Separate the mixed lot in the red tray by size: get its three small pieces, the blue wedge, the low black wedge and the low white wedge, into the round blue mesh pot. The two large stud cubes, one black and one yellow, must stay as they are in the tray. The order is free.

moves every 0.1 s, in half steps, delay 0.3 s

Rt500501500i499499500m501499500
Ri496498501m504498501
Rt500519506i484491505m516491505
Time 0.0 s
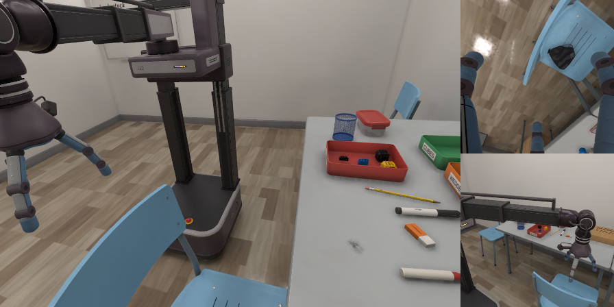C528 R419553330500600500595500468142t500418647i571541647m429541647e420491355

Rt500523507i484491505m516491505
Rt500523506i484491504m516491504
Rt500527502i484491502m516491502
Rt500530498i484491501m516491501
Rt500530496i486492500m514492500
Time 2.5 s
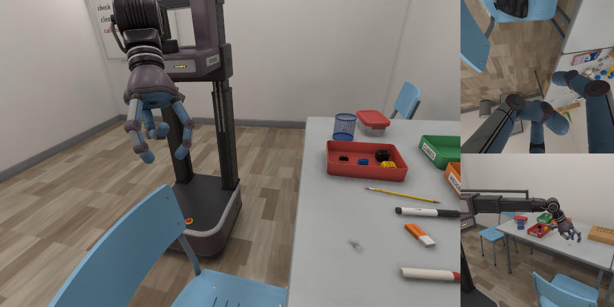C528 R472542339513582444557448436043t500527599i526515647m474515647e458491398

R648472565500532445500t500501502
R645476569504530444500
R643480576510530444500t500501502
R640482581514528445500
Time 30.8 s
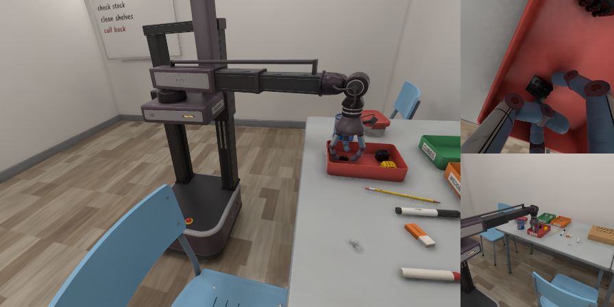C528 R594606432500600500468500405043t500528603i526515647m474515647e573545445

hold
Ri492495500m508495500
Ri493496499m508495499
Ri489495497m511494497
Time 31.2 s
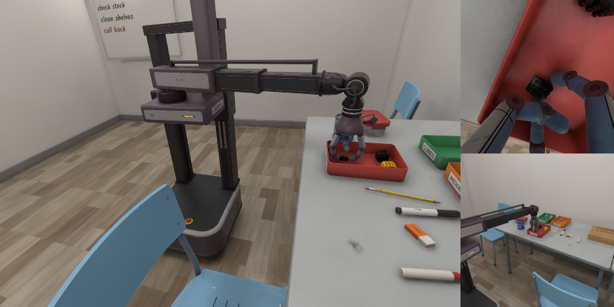C528 R594606432500600500468500405037t500529602i522513648m478513648e573545445

Ri487495496m512494496
Ri485495495m515495495
Ri483496493m517496493
Ri482498493m518499493
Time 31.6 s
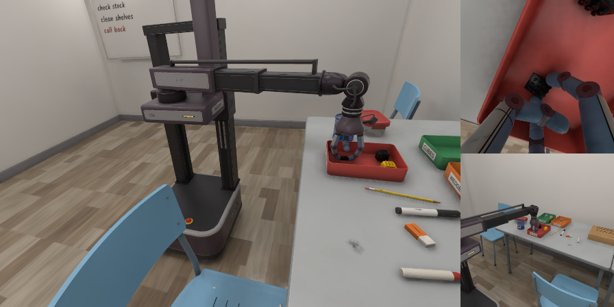C528 R594606432500600500468500405033t500528603i520510648m480509648e573545445

Ri481500493m519501493
hold
hold
hold
hold
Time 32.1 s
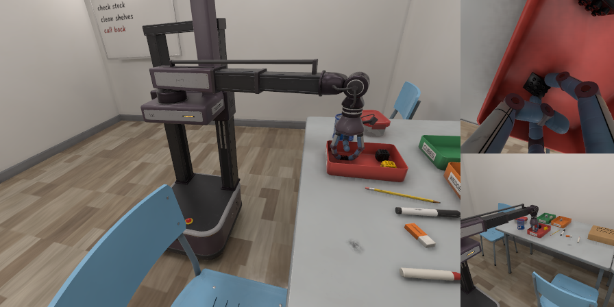C528 R594606432500600500468500405032t500529602i520509648m480509648e573545445

R500492500e500492498
R500478500e500478498
R500458500e500462498
R500446500e500450498
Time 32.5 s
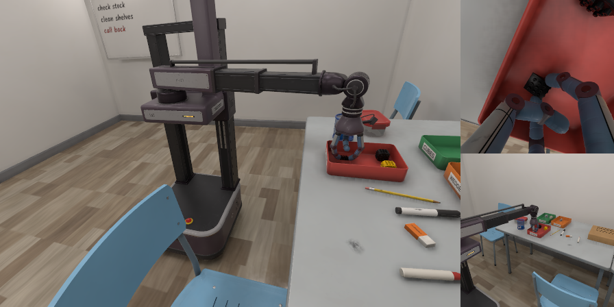C528 R594606432500600500468500405032t500528603i520510648m480510648e573545445

R500444500e500444500
R500454500e500456500
hold
hold
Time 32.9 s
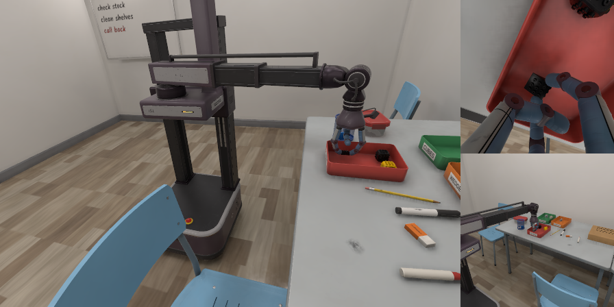C528 R594599432500600500468500405033t500528603i520510648m480510648e573537445

hold
hold
R499498504489492488500
R500494508476482477500
R501486520463470465500
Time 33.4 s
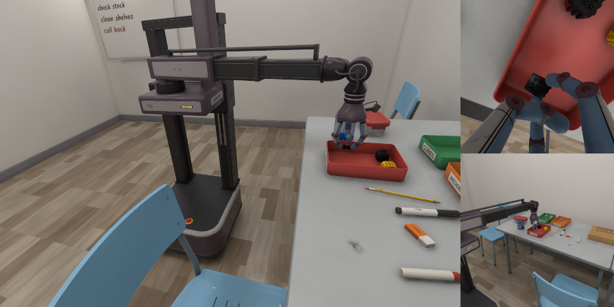C528 R594595432500600500468500405033t500529602i520510648m480510648e573534445

R503474530457462463500
R508464543450456462500
R512454553449454465500
R517448566447450467500
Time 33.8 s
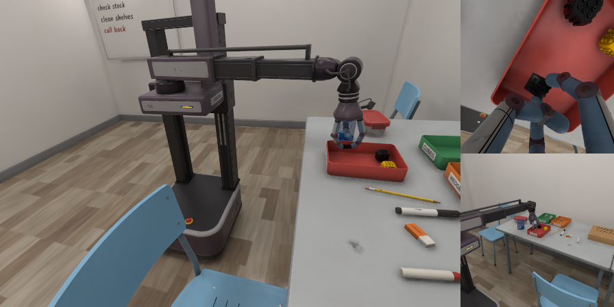C528 R595594433514598487478490403033t500528603i520510648m480510648e563534457

R521442575448448471500
R524440587448446477500
R528440596447446483500
R535448609449444491500
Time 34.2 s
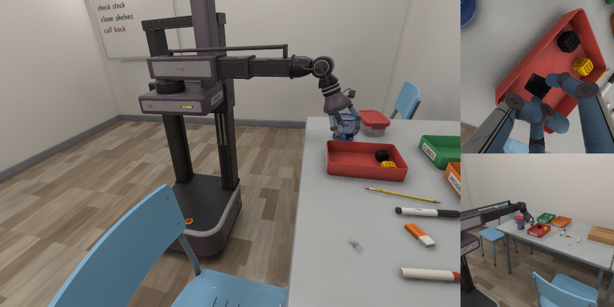C528 R598586442540585467501463407033t500529602i520510648m480510648e550534476

R539460616449444501500
R540486614455448519500
R536510603463456535500
R527528572474470541500
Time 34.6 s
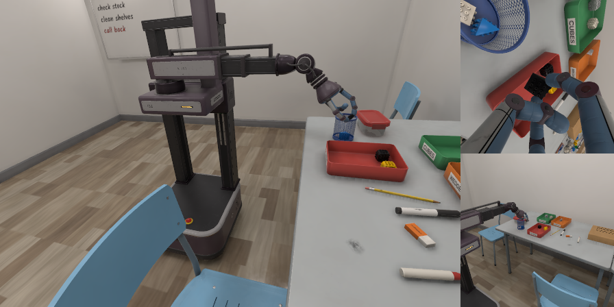C528 R604576459560569459524436427033t500528603i520510648m480510648e544534495

R517532539486482538500
R507524515496492526500
hold
R498504502501500504500
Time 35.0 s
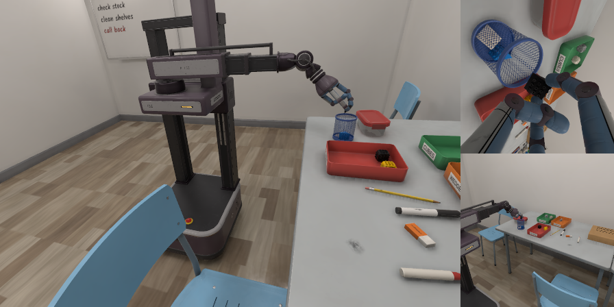C528 R609578475556572459552430451033t500529602i520510648m480510648e552534507

hold
hold
R502514498506500509500
R503526497512500516500
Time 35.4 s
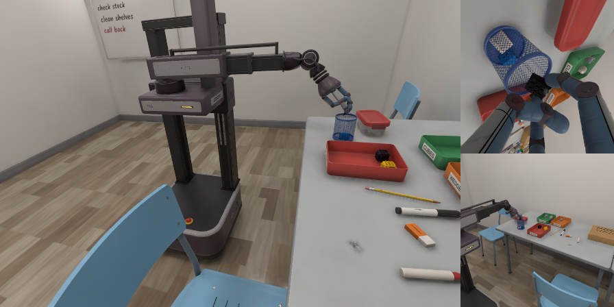C528 R610580476551576459559435453033t500528603i520510648m480510648e554534507

R503530497515500519500
R502526498514500517500
R500516500
R500508500506500507500
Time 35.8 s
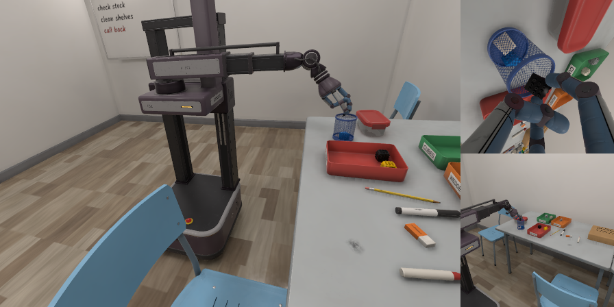C528 R610583476547580462562440450033t500528603i520510648m480510648e558534505

hold
hold
hold
Ri506503500m494503500
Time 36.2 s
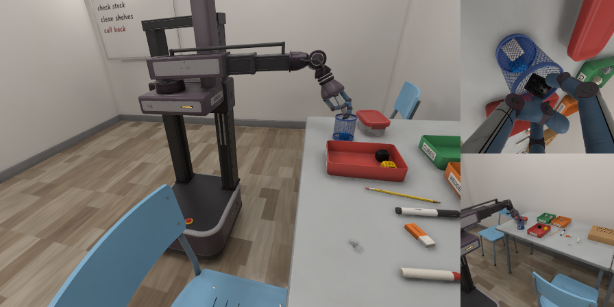C528 R610586476542585467566447447033t500529602i520510648m480510648e560534503

Ri508505500m492505500
hold
Ri507504500m493504500
Ri501501499m499501499
hold
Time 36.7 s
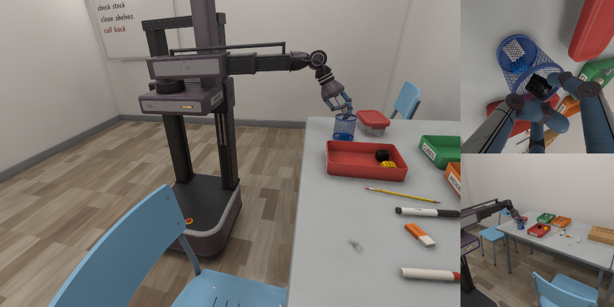C528 R610586476541585467566447447040t500528603i524513648m476513648e560534503

Ri498500499
hold
Rm501500500
hold
